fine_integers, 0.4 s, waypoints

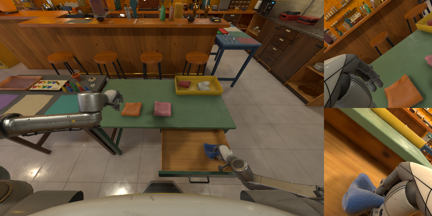R 380 -388 712, 15 0 -99, 99 -1 15, 9, tips 15 33 136, 25 57 135, 6 58 135, -11 53 132. L 560 253 1033, 18 -1 -98, -98 1 -18, 42, tips 14 -22 134, 25 -79 135, 7 -80 135, -11 -80 131. Base. Head 0 50. Camera 131 -1 1515, 64 0 -77, 0 -100 0
38040,-38789,71200,21508,21293,1642,860,1545,3264,13578,2497,5712,13543,616,5776,13522,-1128,5331,13218,55967,25297,103274,-21173,21400,-2035,4194,1380,-2160,13416,2472,-7941,13540,676,-8007,13507,-1136,-8030,13126,0,0,0,-16,8715

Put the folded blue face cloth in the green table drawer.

37956,-38744,70658,21634,21412,1415,46,1641,4044,13386,2432,6133,13563,625,6187,13534,-1131,6282,13203,55953,25306,103242,-21180,21405,-2049,4154,1350,-2180,13396,2471,-8002,13538,679,-7938,13506,-1133,-8034,13122,30,0,0,-11,8715
